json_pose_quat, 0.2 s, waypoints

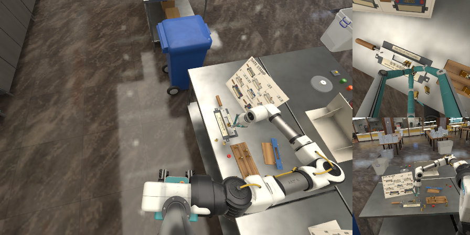R 478 -406 962, 19 5 -98, -97 -11 -20, 7, tips 0 -3 198, 13 7 199, -11 6 199. Base. Camera 35 -12 1997, 42 2 -91, 4 -100 -1
{"arm": {"position": [0.478, -0.406, 0.962], "rotation": [0.085, -0.741, 0.663, -0.054], "gripper": 0.007, "thumb": [0.000, -0.003, 0.198], "index": [0.013, 0.007, 0.199], "middle": [-0.011, 0.006, 0.199]}, "base": [0.000, 0.000, 0.000]}

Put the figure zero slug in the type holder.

{"arm": {"position": [0.530, -0.385, 0.947], "rotation": [-0.059, -0.777, 0.624, -0.052], "gripper": 0.000, "thumb": [0.000, -0.001, 0.197], "index": [0.001, 0.004, 0.195], "middle": [0.000, 0.003, 0.195]}, "base": [0.000, 0.000, -0.001]}
